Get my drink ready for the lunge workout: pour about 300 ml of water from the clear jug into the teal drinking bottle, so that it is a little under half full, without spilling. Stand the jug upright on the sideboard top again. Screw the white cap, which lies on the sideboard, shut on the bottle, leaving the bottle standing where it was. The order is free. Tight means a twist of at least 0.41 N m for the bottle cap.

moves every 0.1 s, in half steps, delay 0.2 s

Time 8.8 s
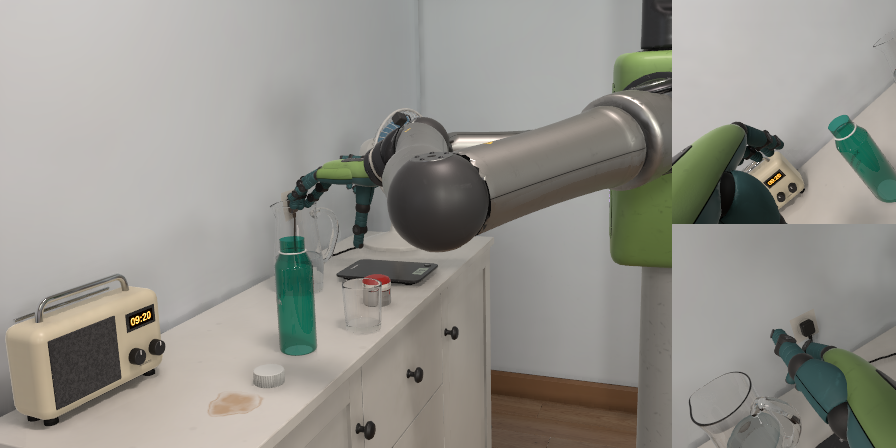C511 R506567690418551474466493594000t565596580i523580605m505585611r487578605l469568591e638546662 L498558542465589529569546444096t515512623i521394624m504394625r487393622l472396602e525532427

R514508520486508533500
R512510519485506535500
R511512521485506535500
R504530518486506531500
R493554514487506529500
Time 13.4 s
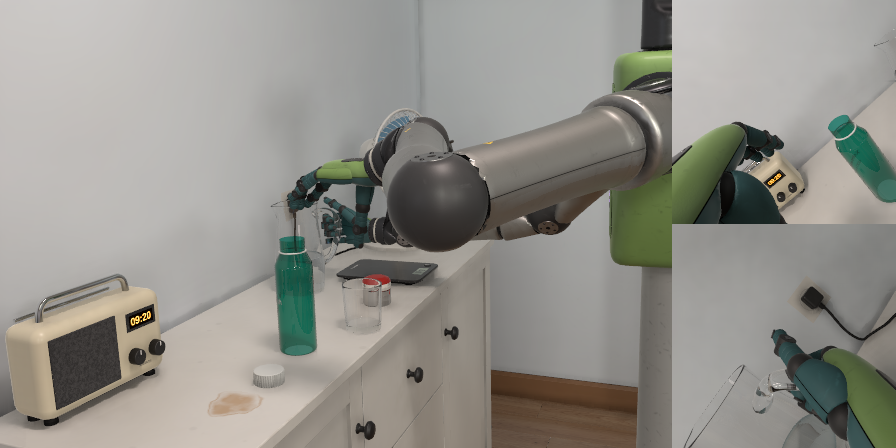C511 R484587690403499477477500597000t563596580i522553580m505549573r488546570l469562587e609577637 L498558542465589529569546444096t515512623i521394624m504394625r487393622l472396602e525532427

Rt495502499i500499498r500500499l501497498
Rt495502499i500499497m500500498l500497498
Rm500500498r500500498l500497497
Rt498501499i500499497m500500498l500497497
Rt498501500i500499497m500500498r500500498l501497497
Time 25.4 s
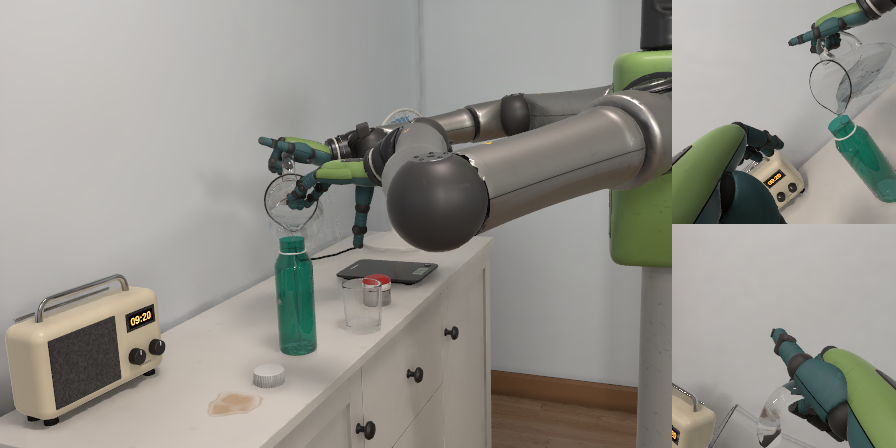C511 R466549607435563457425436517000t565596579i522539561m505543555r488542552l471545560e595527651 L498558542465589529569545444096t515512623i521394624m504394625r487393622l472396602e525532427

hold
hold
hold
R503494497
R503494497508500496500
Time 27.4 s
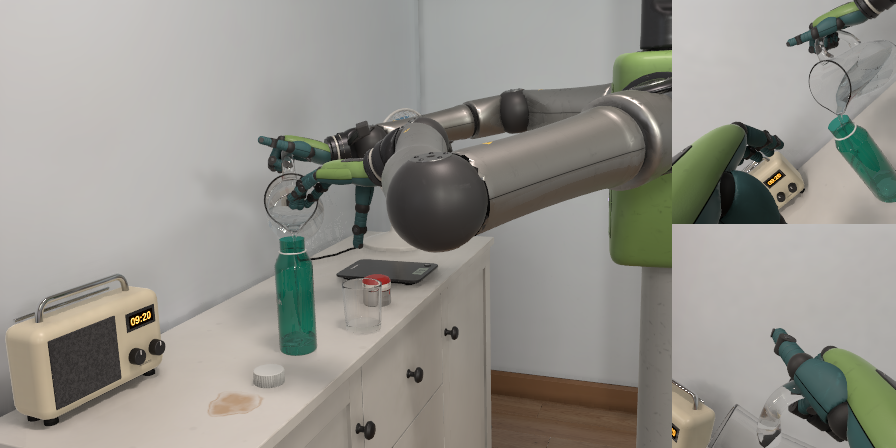C511 R467548606436565459425435515000t565596579i522539561m505543555r488542552l471545560e595524651 L498558542465589529569545444096t515512623i521394624m504394625r487393622l472396602e525532427

hold
R503492497508500496500
hold
hold
R503494497
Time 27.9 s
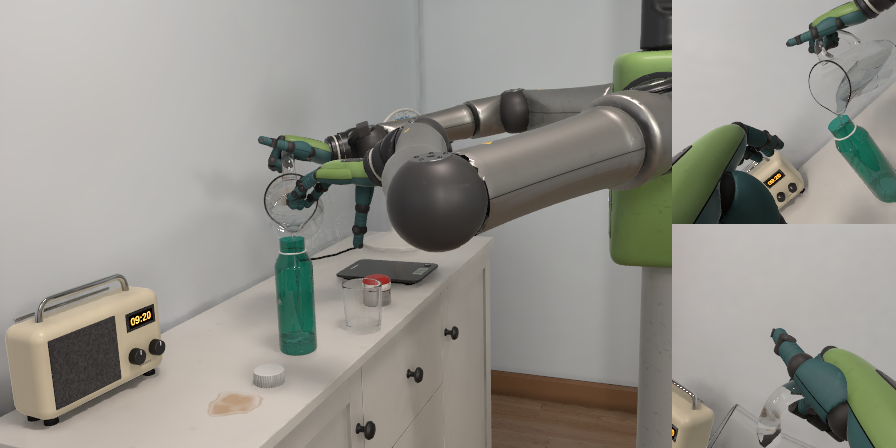C511 R467548606435565460425435515000t565596579i522539561m505543555r488542552l471545560e595524651 L498558542465589529569545444096t515512623i521394624m504394625r487393622l472396602e525532427

R501494496508500496500
hold
R503492497
R503492497508498495500
hold
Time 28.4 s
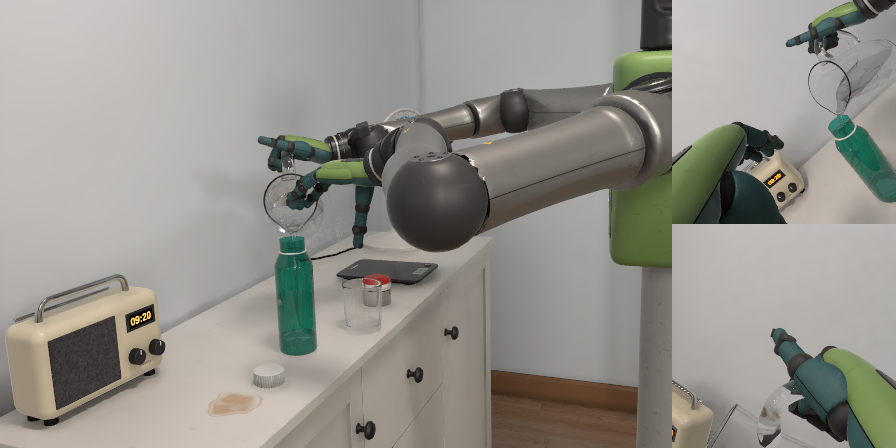C511 R466548606435565460426435515000t565596579i522539561m505543555r488542552l471545560e595524651 L498558542465589529569545444096t515512623i521394624m504394625r487393622l472396602e525532427

R503494497508500496500
hold
hold
hold
hold
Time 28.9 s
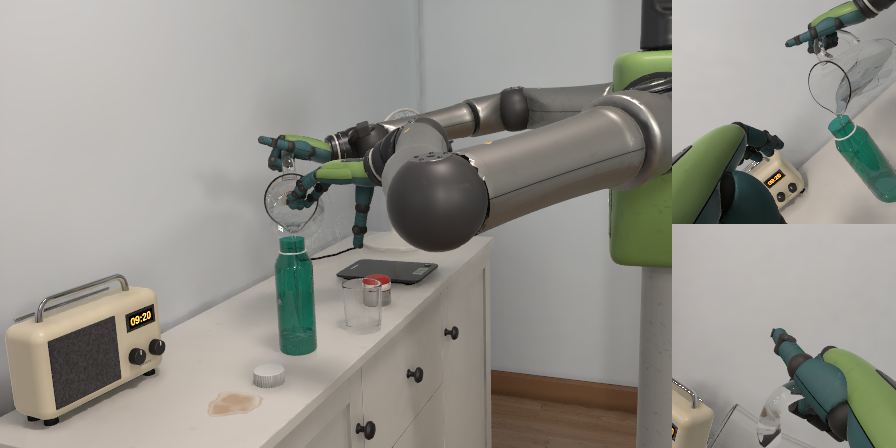C511 R467548606435566461425435514000t565596579i522539561m505543555r488542552l471545560e595523651 L498558542465589529569545444096t515512623i521394624m504394625r487393622l472396602e525532427

hold
hold
R496494500
R492494504508498496500
R495494502510498497500
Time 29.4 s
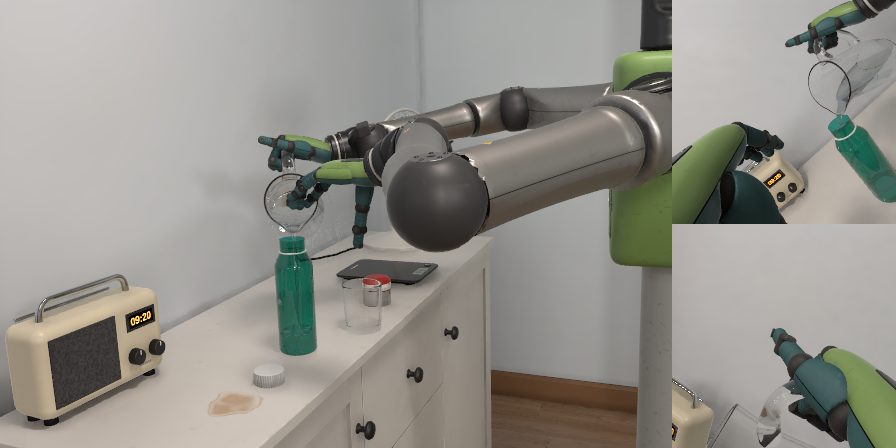C511 R466548606435566461425435514000t565596579i522539561m505543555r488542552l471544560e594523651 L498558542465589529569546444096t515512623i521394624m504394625r487393622l472396602e525532427

hold
R501492496
hold
R503492497508500495500
hold
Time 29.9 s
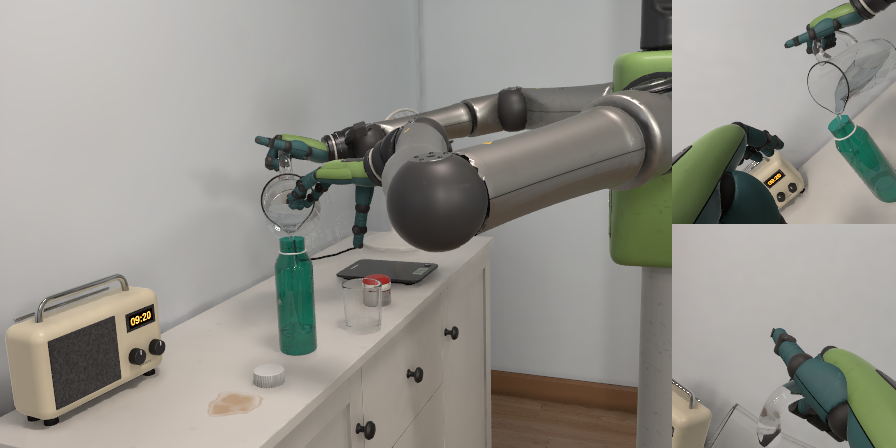C511 R465548606435566461426434512000t565596579i522539561m505543555r488542552l471544560e593523650 L498558542465589529569545444096t515512623i521394624m504394625r487393622l472396602e525532427

hold
hold
R503494497508500496500
hold
hold
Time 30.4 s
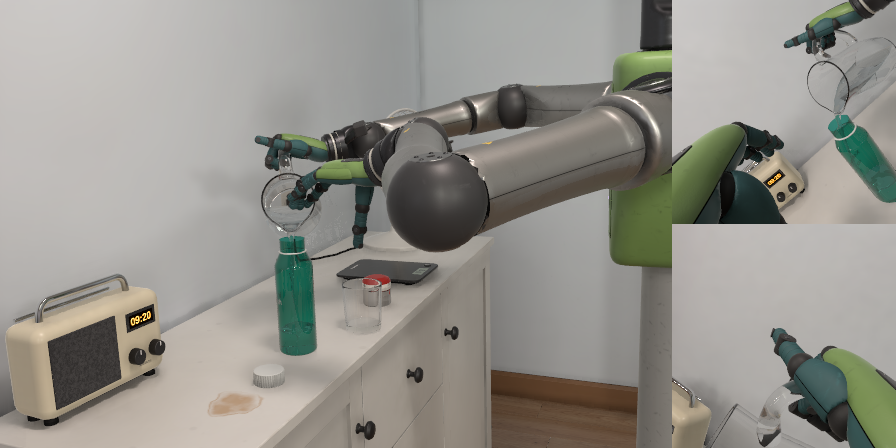C511 R465548606436567462425435512000t565596579i522539561m505543555r488542552l471544560e593522650 L498558542465589529569545444096t515512623i521394624m504394625r487393622l472396602e525532427

R501494498
R501494498508500496500
R503492497
hold
R503494499508500496500
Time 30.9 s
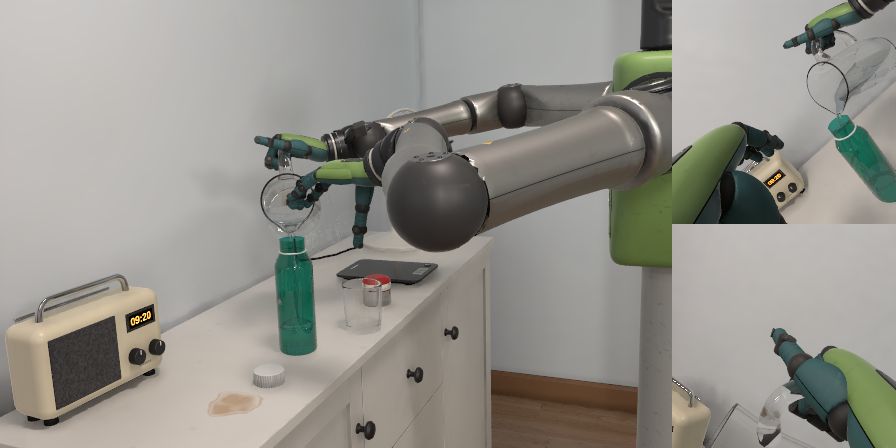C511 R465548606436567463425434511000t565596579i522539561m505543555r488542552l471544560e593522650 L498558542465589529569545444096t515512623i521394624m504394625r487393622l472396602e525532427

hold
R503494497
R503494497508498496500
hold
R501494498508500496500
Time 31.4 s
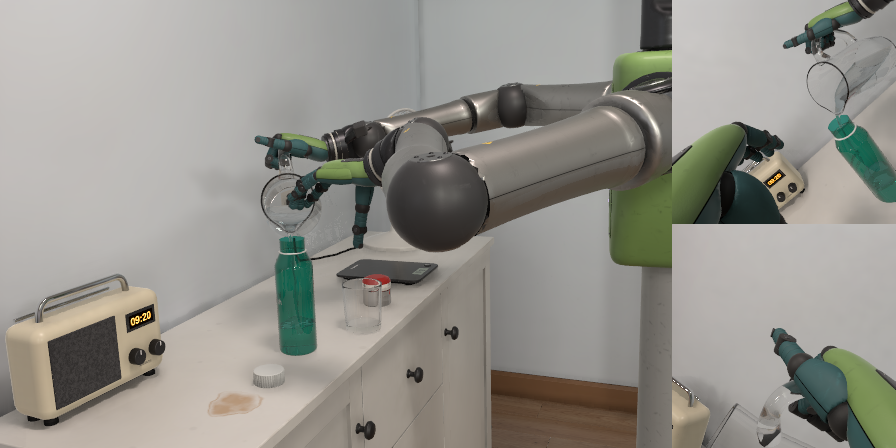C511 R465548606435567464425434511000t565596579i522539561m505543555r488542552l471544560e593521650 L498558542465589529569546444096t515512623i521394624m504394625r487393622l472396602e525532427

R503492497
R503492497
R503494497508500496500
hold
hold
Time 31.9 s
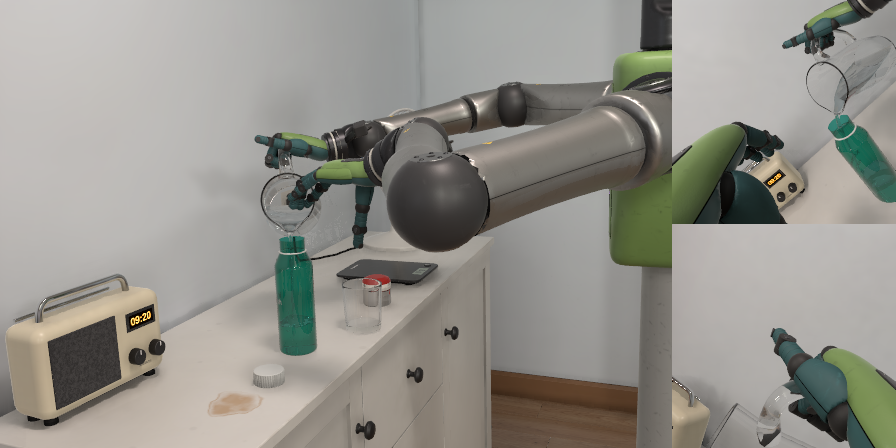C511 R465547606435567464426434510000t565596579i522539561m505543555r488542552l471544560e593521650 L498558542465589529569545444096t515512623i521394624m504394625r487393622l472396602e525532427

R503492499508500496500
hold
hold
R501494496508498496500
hold
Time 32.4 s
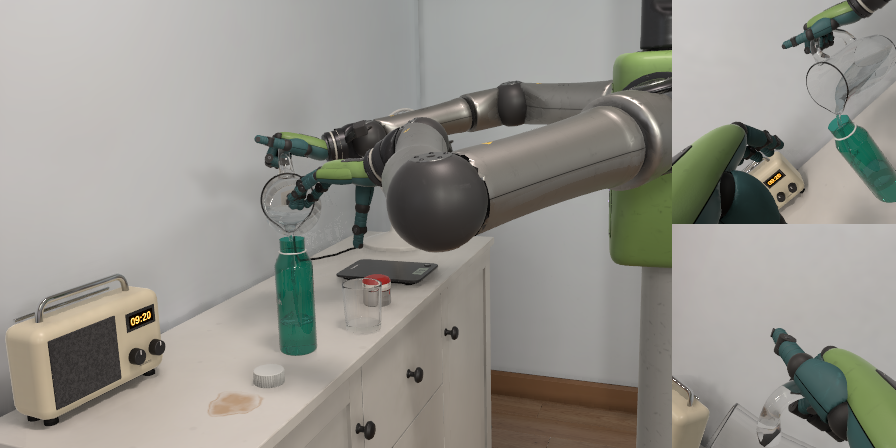C511 R465547605435568465426434510000t565596579i522539561m505543555r488542552l471544560e593520650 L498558542465589529569546444096t515512623i521394624m504394625r487393622l472396602e525532427

R503492497508500496500
hold
R503494499508500496500
hold
hold
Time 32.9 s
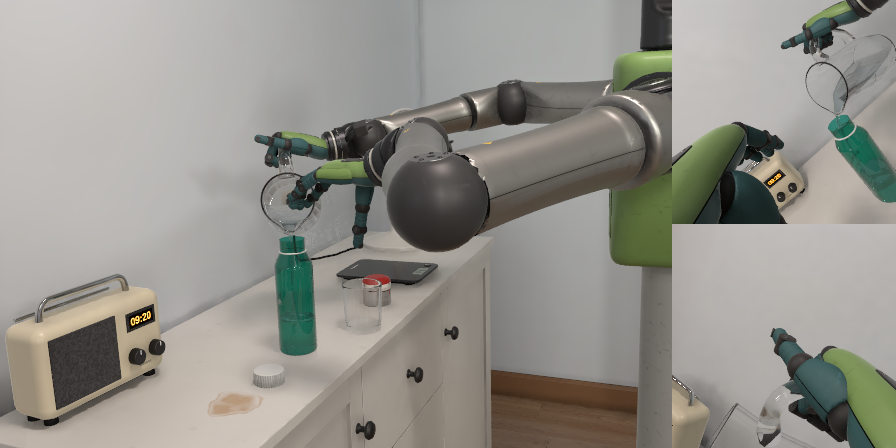C511 R465547605435568466426434509000t565596579i522539561m505543555r488542552l471544560e593520650 L498558542465589529569546444096t515512623i521394624m504394625r487393622l472396602e525532427

R503492497
R503492497508500496500
R503494497
hold
hold
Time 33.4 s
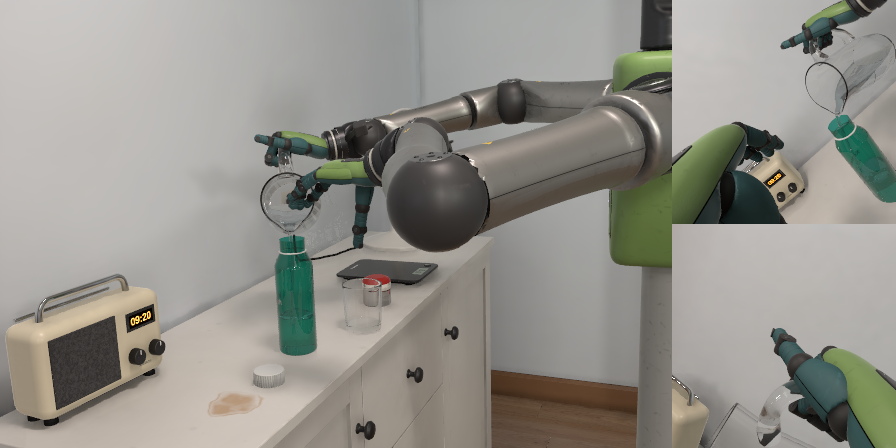C511 R465547605435568466426434508000t565596579i522539561m505543555r488542552l471544560e593519650 L498558542465589529569546444096t515512623i521394624m504394625r487393622l472396602e525532427

R501494496508498496500
hold
hold
hold
hold
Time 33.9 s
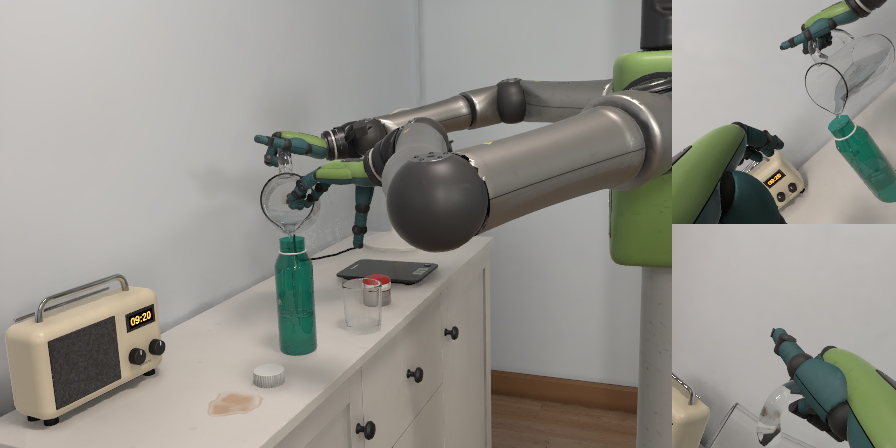C511 R465547605435569467426434507000t565596579i522539561m505543555r488542552l471544560e593519650 L498558542465589529569546444096t515512623i521394624m504394625r487393622l472396602e525532427

hold
hold
hold
hold
hold
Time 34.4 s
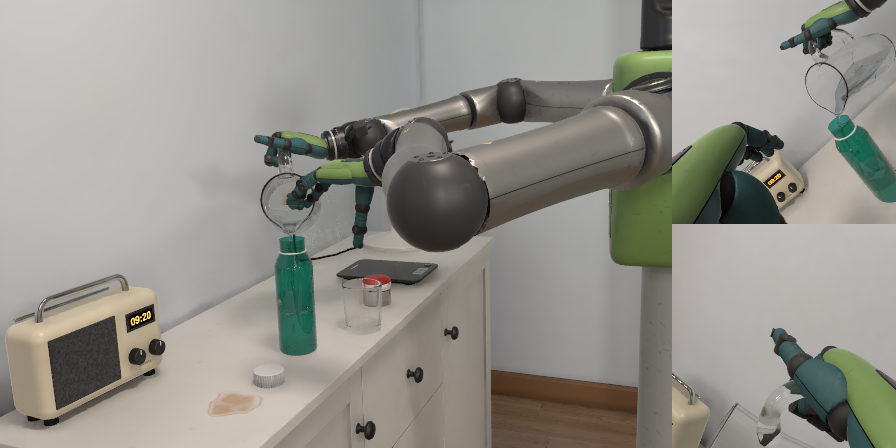C511 R465547605435569467426434507000t565596579i522539561m505543555r488542552l471544560e593519650 L498558542465589529569546444096t515512623i521394624m504394625r487393622l472396602e525532427

R503494499508500496500
hold
hold
R503494497
R503492497508500496500
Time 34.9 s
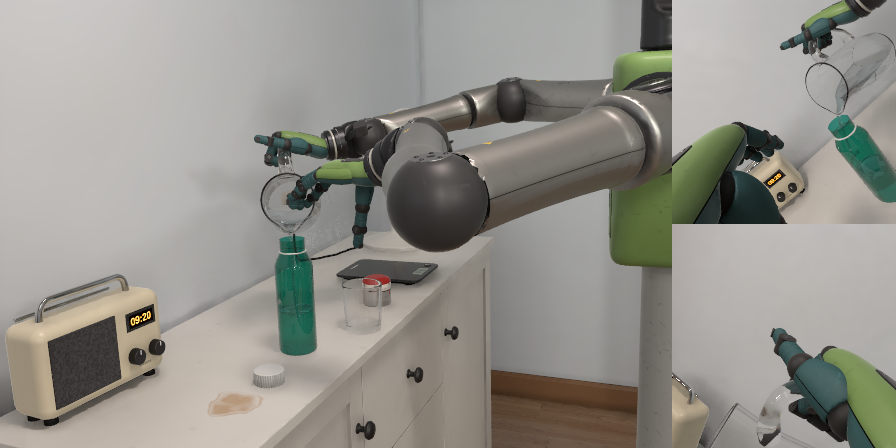C511 R465547605435569467426434507000t565596579i522539561m505543555r488542552l471544560e593519650 L498558542465589529569546444096t515512623i521394624m504394625r487393622l472396602e525532427

hold
hold
R501496496
R501494496508500496500
hold
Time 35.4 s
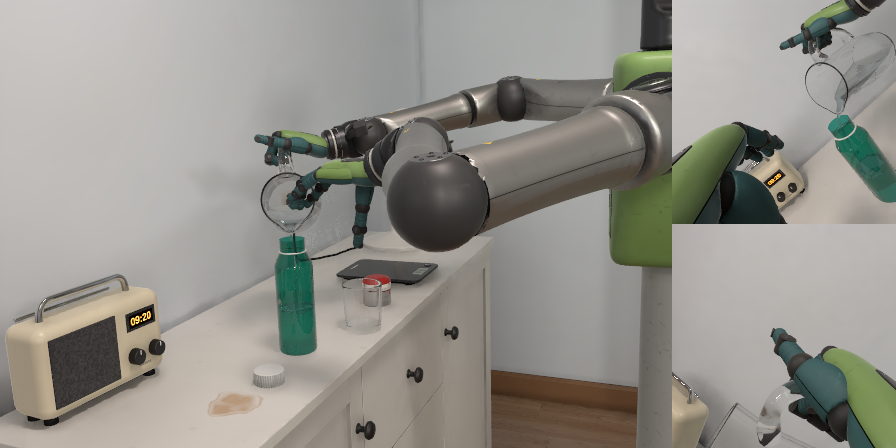C511 R465547605435569468426434507000t565596579i522539561m505543555r488542552l471544560e593518650 L498558542465589529569546444096t515512623i521394624m504394625r487393622l472396602e525532427

hold
R503496497
hold
R503494497508500496500
hold
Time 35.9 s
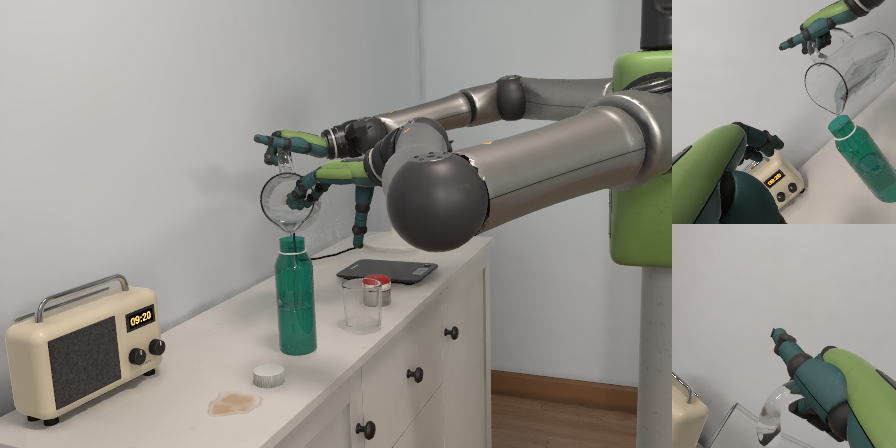C511 R465546604435569468426434507000t565596579i522539561m505543555r488542552l471544560e592518649 L498558542465589529569546444096t515512623i521394624m504394625r487393622l472396602e525532427

hold
R502496501503498497500
R502498505500498496500
R501502509495500496500
R500502511493500497500
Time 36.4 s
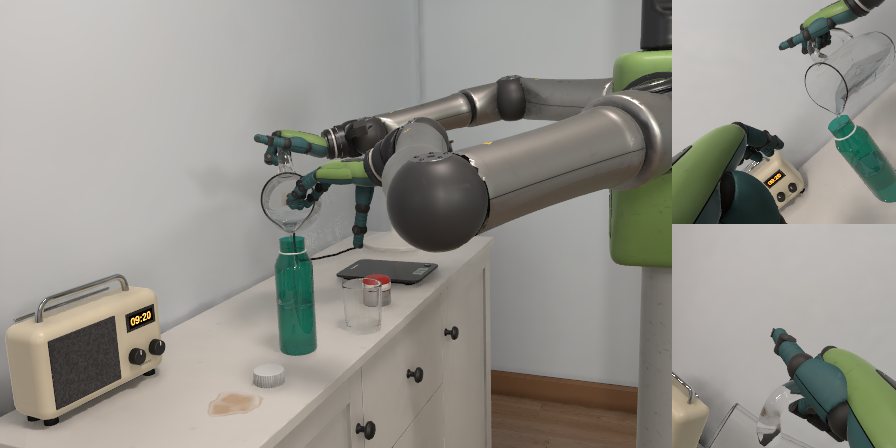C511 R465547605436569467425434507000t565596579i522539561m505543555r488542552l471544560e593518650 L498558542465589529569546444096t515512623i521394624m504394625r487393622l472396602e525532427

R501506513491500497500
R503506516487500495500
R503510514485500494500
R501508513484500496500
R500506511486500497500
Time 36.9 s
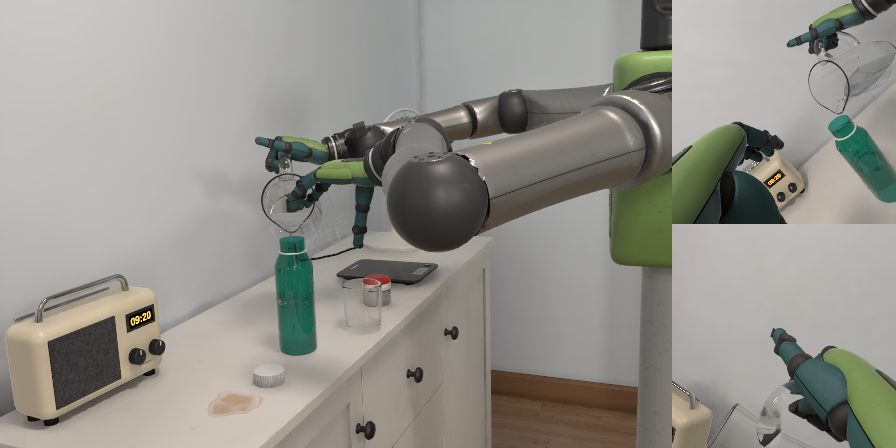C511 R465549608436564458425436516000t565596579i522539561m505543555r488542552l471544560e594525651 L498558542465589529569546444096t515512623i521394624m504394625r487393622l472396602e525532427

R500504511489500496500
R501504515484500496500
R502504518482500497500
R503506516484500496500
R502502511489500496500
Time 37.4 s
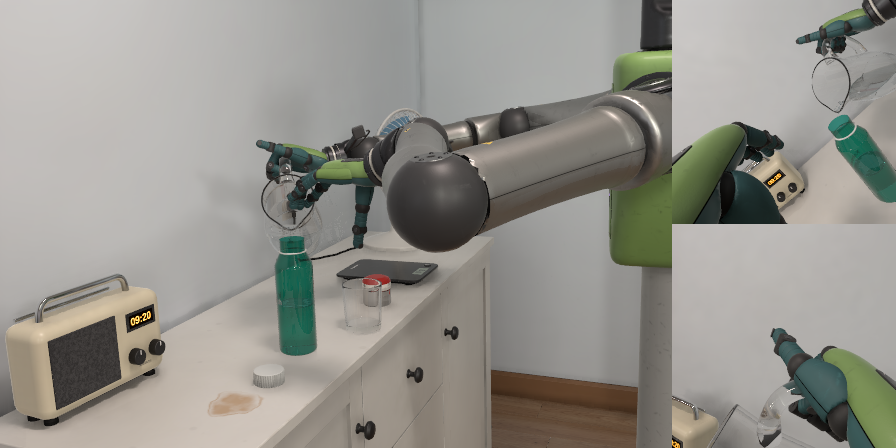C511 R465552611436555446425441528000t565596579i522539561m505543555r488542552l471544560e595534651 L498558542465589529569546444096t515512623i521394624m504394625r487393622l472396602e525532427

R502498505493500495500
hold
R501494498503500497500
hold
R503496499
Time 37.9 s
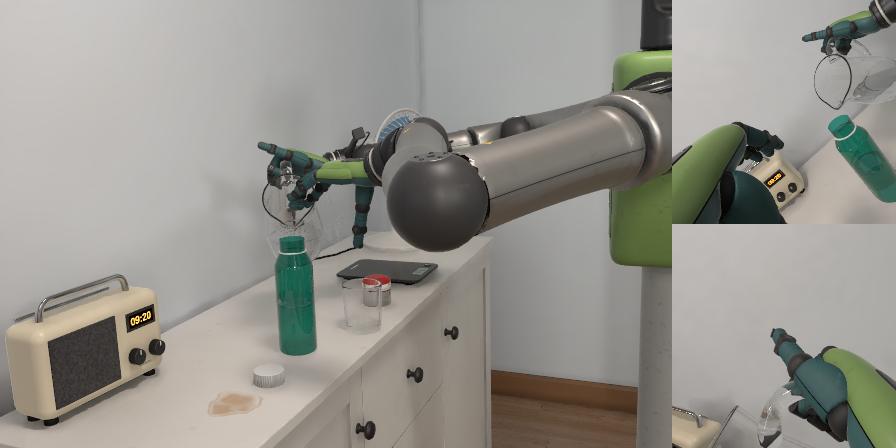C511 R465552613436550441425444534000t565596579i522539561m505543555r488542552l471545560e596539650 L498558542465589529569546444096t515512623i521394624m504394625r487393622l472396602e525532427

hold
hold
R501490513497500497500 L489512502498496495500
R503482531488500498500 L474528505495494490500
R502476552480502501500 L457546512490490486500
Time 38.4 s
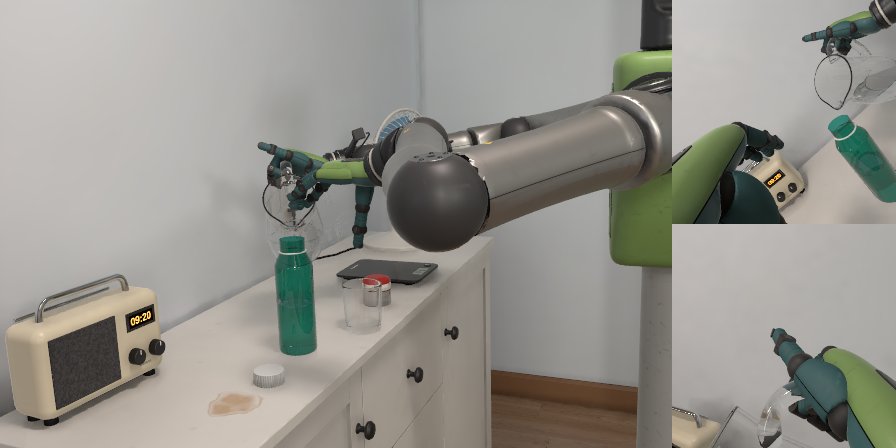C511 R465552614436548440425445536000t565596579i522539561m505543555r488542552l471545560e596539650 L497559542466590528570544444096t515512623i521394624m504394625r487393622l472396602e525532428

R503472567474504501500 L446558514488486481500
R507476579470506501500 L436566517488482476500
R512482583469510503500r500502497 L432572515488482476500
R518498584471518504500 L434574518486482475500e474512559
R522510583473524505500l500500499 L434574516486482475500e476510564
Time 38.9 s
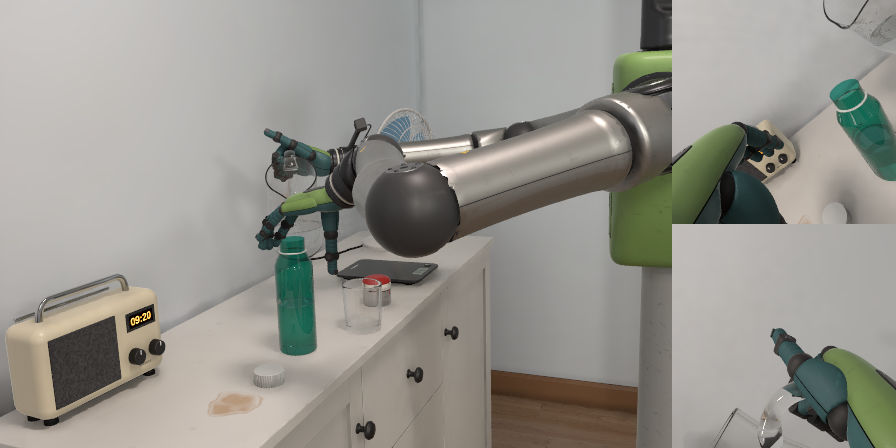C511 R466546633431528433429453553000t565596579i521538561m505543555r488542551l471545559e600544651 L482576546481597514584524451096t515512623i521394624m504394625r487393622l472396602e519537440

R527522583477526504500 L439574516488484481500e481516561
R528526581479530505500 L446578512489486483500e487522557
R528526579479532505500l500500499 L462578509492490486500e493526547
R529526577477530504500 L477574504496494492500e499528532
R528526579477530504500 L489558500499496497500
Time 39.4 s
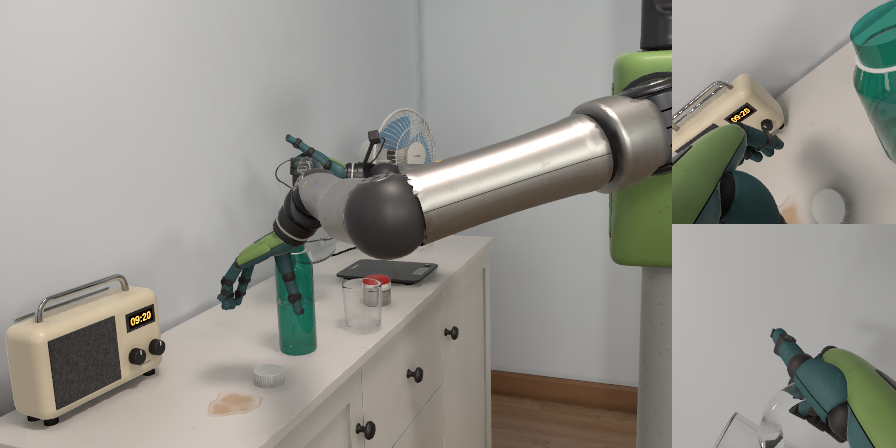C511 R472552656415508448449464578000t565596579i521538561m505543555r488542551l471544559e608563647 L467597549499600501592501461096t515512623i521394624m504394625r487393622l472396602e514541456

R526526578477532504500l500500499 L497540501
R525526577476532506500r500502497 L500520500
R524528573476530506500
R521544563476526506500l500500499
R516560549476520508500
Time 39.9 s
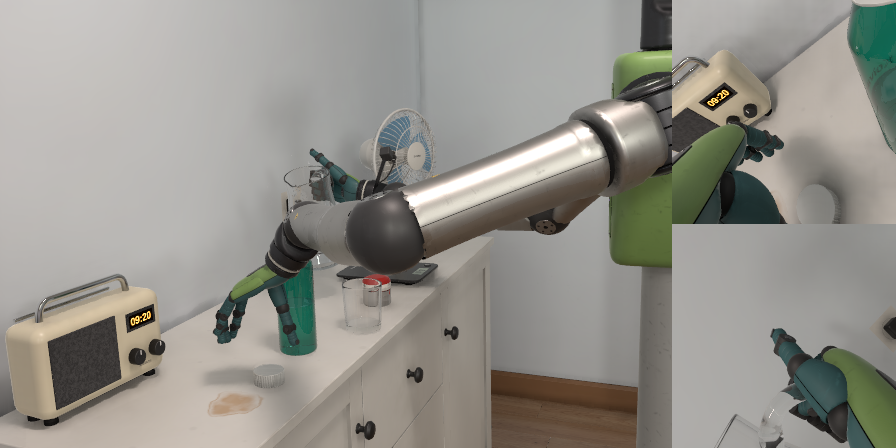C511 R479560679404494474476479595000t565596579i521537561m505543555r488541550l471544558e608579634 L466607549500600500593500463096t515512623i521394624m504394625r487393622l472396602e515546458

R507572526478512509500
R502570507482504508500l500500499
R499554497487500506500
R498538499490500503500
R498526499l500500499
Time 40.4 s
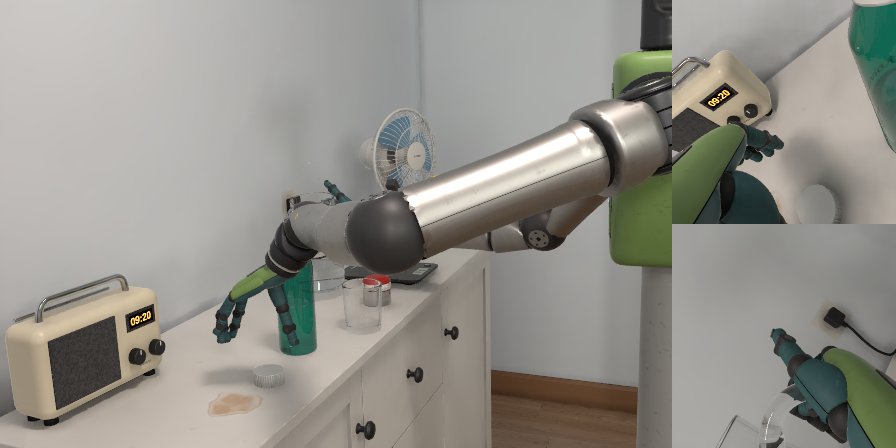C511 R482579687403483485486492599000t565596579i521537561m505543555r488541550l471543558e603582626 L466607549500600500593500463096t515512623i521394624m504394625r487393622l472396602e515546458

R499518497494500500500
R499512497
Rl499500498
hold
hold
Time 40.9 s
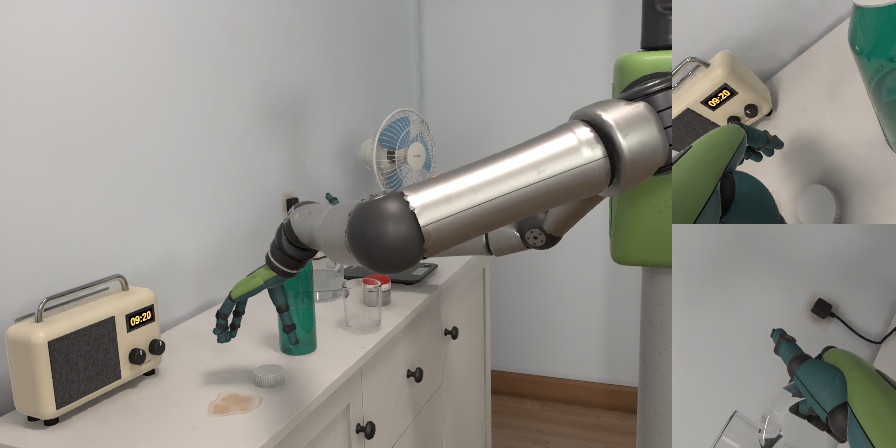C511 R482583687403481485486495599000t565596579i521538560m505543554r488541550l472543558e601582626 L466607549500600500593500463096t515512623i521394624m504394625r487393622l472396602e515546458

hold
Li501500500r500508501l500501501
Li502500500m501500500r500538496l502520507
Li502500500m502500500r502563471l505552498
Lr502553450l507562471
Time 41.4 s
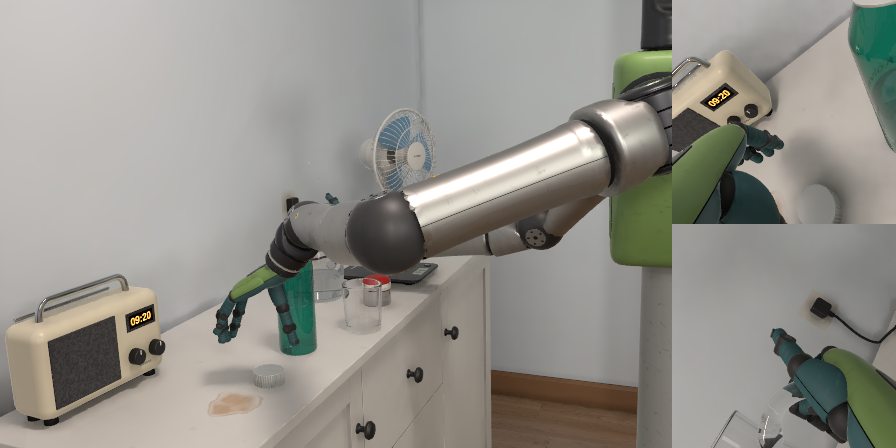C511 R482583687403482485486495599000t565596579i521538560m505543554r488541550l471542558e601582626 L466607549500600500593500463096t515512623i522395624m504394625r487407623l472401605e515546458

Lr502526452l505541452
Lr501504473
Ll500500483
hold
R499504497495502502500i501502501m500500501r500500501l500500501 L500504500t500495501i500509501m500506500r500500499l501499498
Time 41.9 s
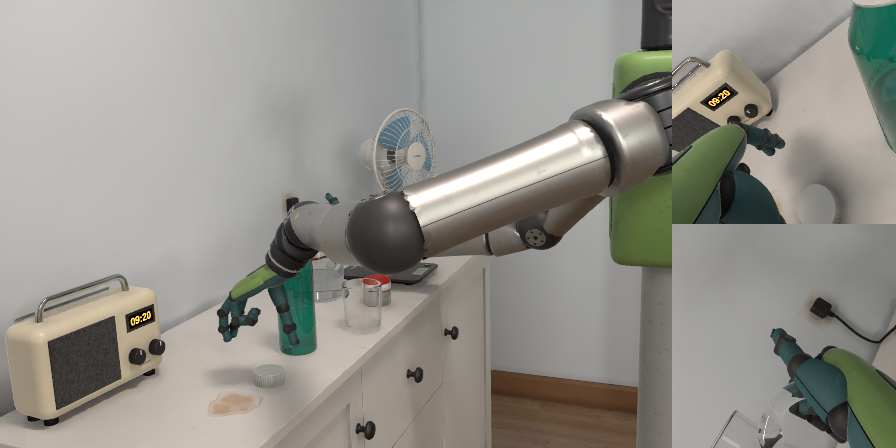C511 R482583687403482485486495599000t565596579i521538560m505543554r488541550l471542558e601582626 L466607549500600500593500463096t515512623i523394624m506394625r490460567l478462562e515546458

Ri500507521m500501523r501500522l500503515 L500510500t500489501i500514501m500511500
Ri501528540m500520547r500516545l498516528 L503516499t500491501i501507500m500512500
Ri501538538m500541551r499536550l497523527 L503518499t500494500i501504500m500505500
Ri502536523l497521517 L503520499t500497500
Ri501518507m500523510 L501524498t500488501i499508501m500505500r500500499l500500499
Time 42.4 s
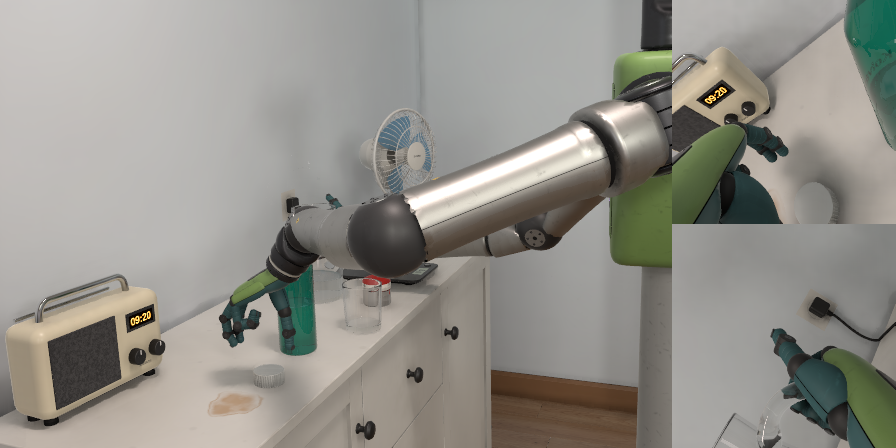C511 R482583687403480486486496599000t565596580i522560598m505558600r488553594l470555584e601582625 L466610549500600500593500463081t515502624i524406625m506406625r490460566l479461560e515547458

Ri501508502m500509502r499509502l499506503 L503524499t500497500i500502500m500502500
L503524499t500489500i500505500m500505500r500500499
L503524499t500503500i500497500m501500500r500500501
L501522498t500504500r500500501
L501518498i500497500m500499500
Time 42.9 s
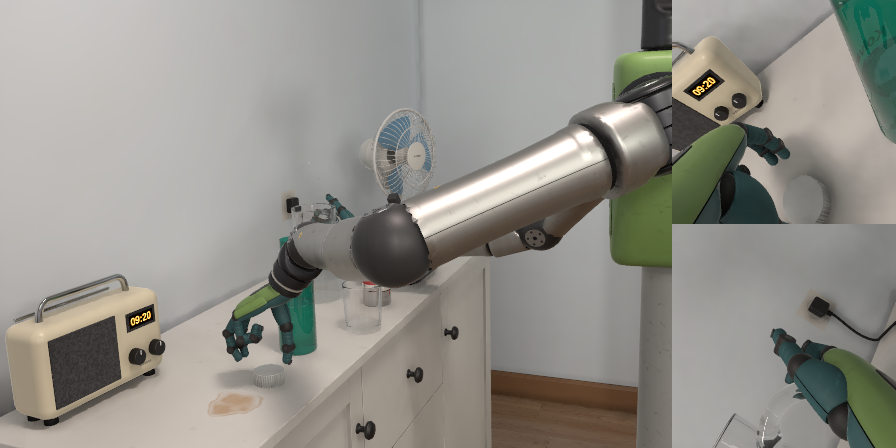C511 R482583687403480486486497599000t565596580i523580605m505584611r487577605l468568591e601582625 L467616549500600500593500463067t515492625i524412626m506409625r490460565l479461559e516550459

L500516500
L500516500
L500516500e499500504
L501514498
L498512499
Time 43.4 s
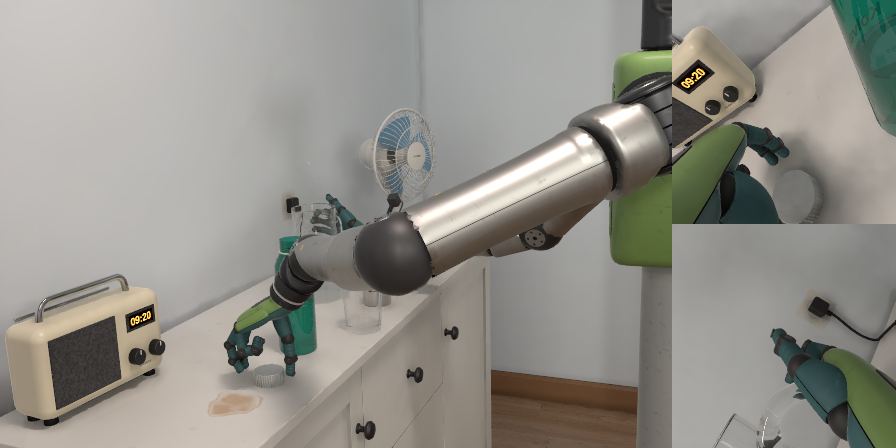C511 R482583687403480486486497599000t565596580i524581605m505584611r487578605l468568591e601582625 L467621549500600500593500463075t515498625i524408626m506409625r490460566l479461559e517552459

L498512499
L500506500
hold
hold
hold
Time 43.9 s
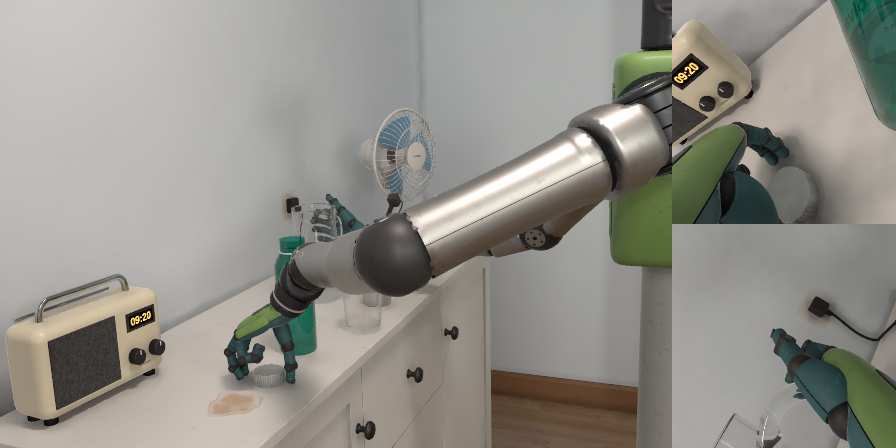C511 R482583687403480486486497599000t565596580i524581605m505584611r487578605l468568591e601582625 L467623549500600500593500463075t515498625i524408626m506409625r490460566l479461559e517553460

R506502513 Lt500497500i500503500m500505500
R514502525
R534502530500500496500 Lt500497500i500503500m500505500
R550502525500500494500 Lt500497500i500503500m500505500
R562500523499500485500 Lt500497500i500503500m500505500
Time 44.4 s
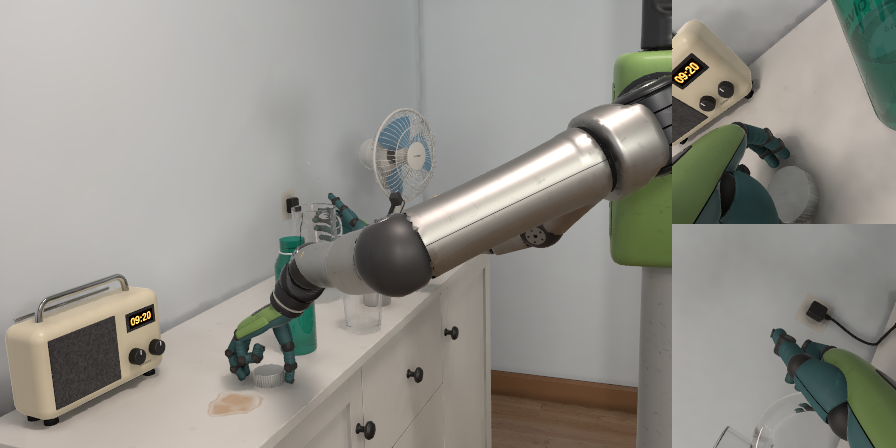C511 R484583690403480486486497599000t565596580i524581605m505584611r487578605l468568591e602581627 L467623549500600500593500463069t515496625i524411626m506413625r490460566l479461559e517553460

R563498519499500474500 Lt500497500i500504500m500505500
R552496515500500477500 Lt500497500m500505500
R537494510500498483500 Lt500496500i500504500m500505500
R518482504502498490500 Li500504500m500505500
R506462502501500496500 Lt500496500i500504500m500505500
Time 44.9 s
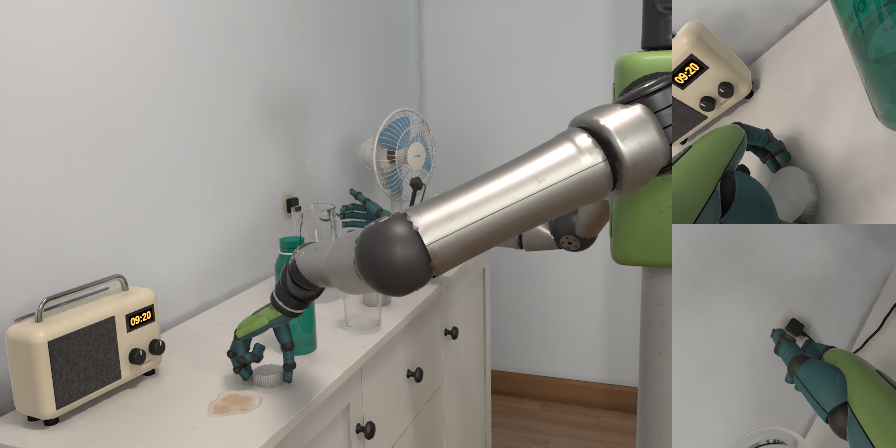C511 R500584696401498486486500599000t565596580i524581605m505584611r486578605l468568591e623585635 L467623549500600500593500463057t515491625i524416626m506421625r490460566l479461559e517553460

R500438500 Lt500496500i500504500m500505500
R501416498 Lt500496500i500505500m500505500
R499406487500496500500e515468535 Lt500501500i500505500m501500500
R496406471503490499500e521458546 Li500506500
R494424449504482495500e526454546 Li500506500
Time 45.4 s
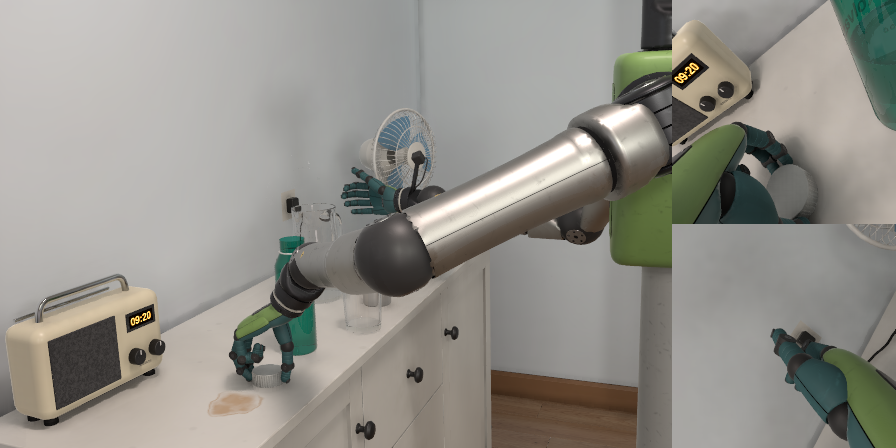C511 R501568695401500485485500599000t565596580i524581605m505584611r486578605l468568591e625583638 L467623549500600500593500463049t515488625i524422626m506426626r490460566l479461559e517553460

R490446424505474491500 Li500506500
R489470410508470490500 Lt500491499i500504499m499505499r500500499
R489488404508468490500 Lt502472495i499511497m499513496r500500497l500500498
R488498401508468490500 Lt504457488i498519494m499519493
R488498400508466490500 Lt504454486i497522493m499520492r500500497l501500497
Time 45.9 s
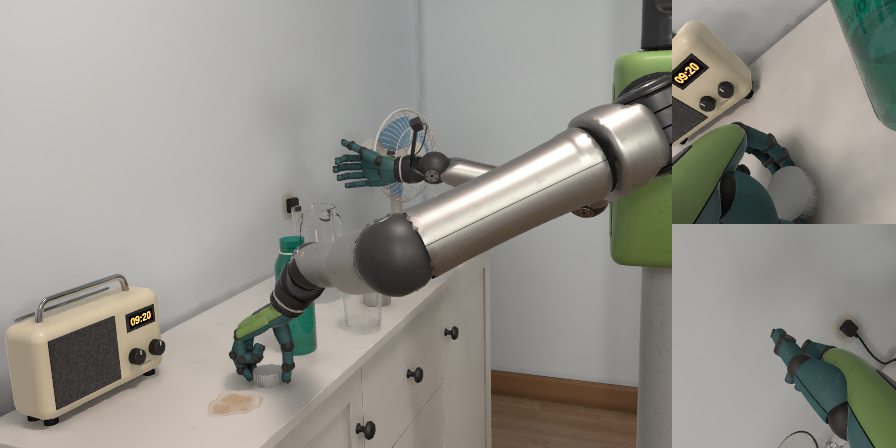C511 R498553676406508466465497594000t565596580i524581605m505584611r486578605l468568591e632571650 L467623549500600500593500463046t515489624i524428626m506427625r490460566l479461559e517553460

R486498399506466489500 Lt504454484i497525492m499523491r500500497
R488498401506468489500e491432531 Lr500500497l501499498
R488498401508468490500e483428528 Lt504457486i498523493m500521492r500500497l500500498
R487498403508468490500 Lt503465491i498519495m500518494r500500497l500500498
R486498399508466490500 Lt503467492m500517495l500500498
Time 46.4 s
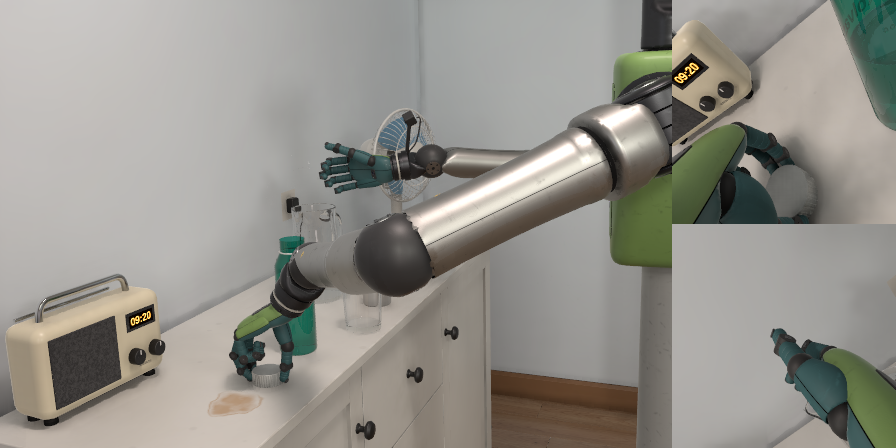C511 R495553645424520438436496577000t565596580i524581605m505584611r486578605l468568591e632553659 L467623549500600500593500463043t515486624i525428625m506428625r490460561l479460555e517553460

R488498401508468490500 Li497518495r500499497l500499498
R487504403508470490500 Lm499517494l500499498
R484514405507470492500
R485530415505474493500
R488548429505480493500 Lr499499499l500499499
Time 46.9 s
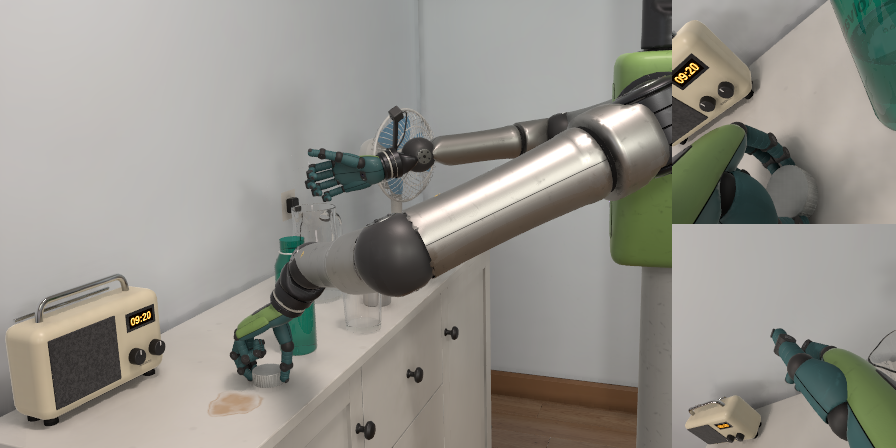C511 R492555618447531421417498555000t565596580i524581605m505584611r486578605l468568591e621537661 L467623549500600500593500463043t515486624i524428625m506428625r490459557l478459552e517553460

R489562449504488495500
R489570466501494498500
R491576478 Lr500498499
R494576483
R494576487
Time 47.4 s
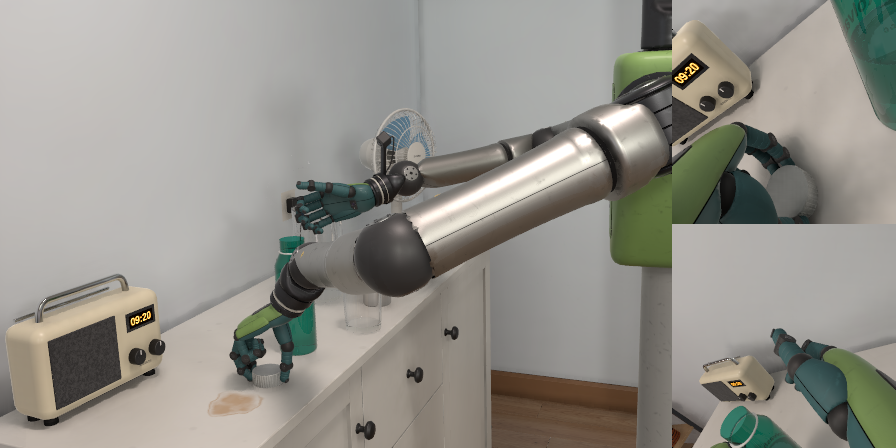C511 R489572604457534416411500546000t565596580i524581605m505584611r486578605l468568591e613549656 L467623549500600500593500463043t515486624i524428625m506428625r490458556l478458551e517553460

R493574489500500500500
R495562490
R496546492
R499524497
R500508500
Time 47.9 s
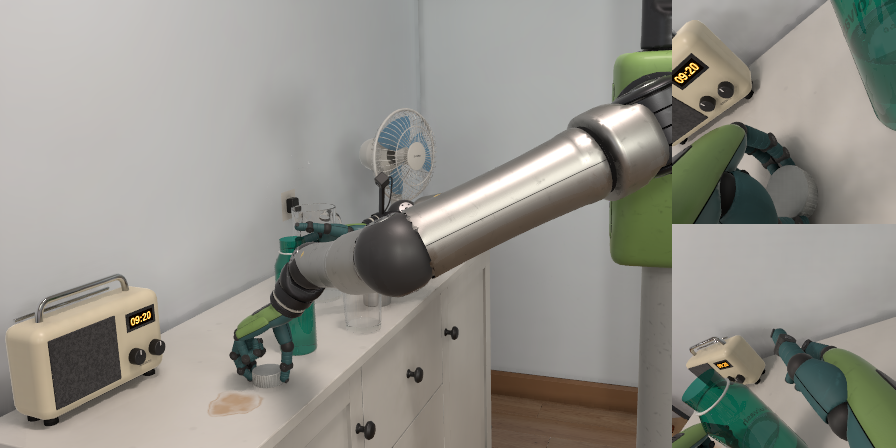C511 R488589601457534416411500546000t565596580i524581605m505584611r486578605l468568591e613563649 L467623549500600500593500463043t515486624i524428625m506428625r490457556l478458551e517553460

hold
hold
hold
hold
R499500502
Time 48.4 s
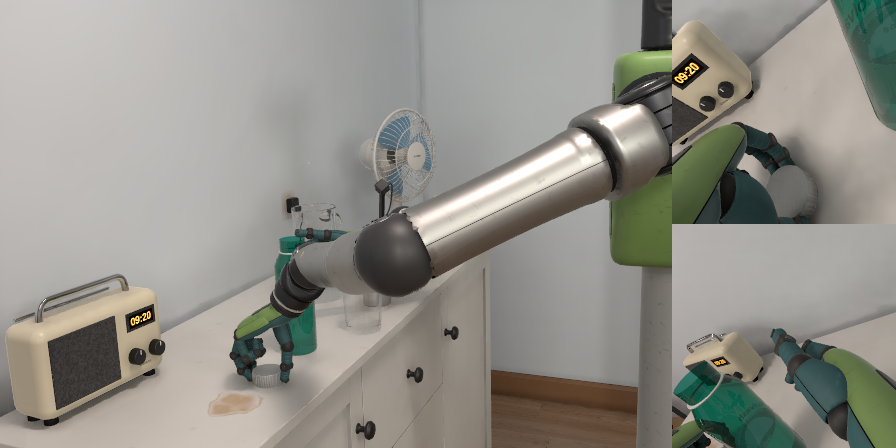C511 R488591601457534416411500546000t565596580i524581605m505584611r486578605l468568591e613565648 L467623549500600500593500463043t515487624i524428625m506428625r490457556l478458551e517553460

R499500504
hold
hold
hold
Rt502497502i499501502
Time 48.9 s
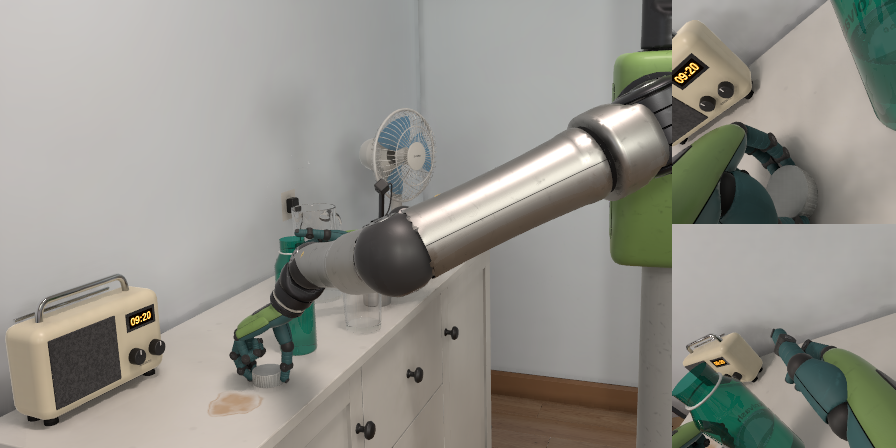C511 R488591602457534416411500546000t565596580i524581605m505584611r486578605l468568591e613566648 L467623549500600500593500463043t515487624i524428625m506428625r490457556l478458551e517553460

Rt511480513i499506511m500503503r500502502
Rt507449532i498515518m499508508r500508509l501505506
Rt480422541i499525514m499514511r501518514l503517514
Rt443415530i499516507m499518510r501521512l503533510
Rt446441513r501516507l503529503
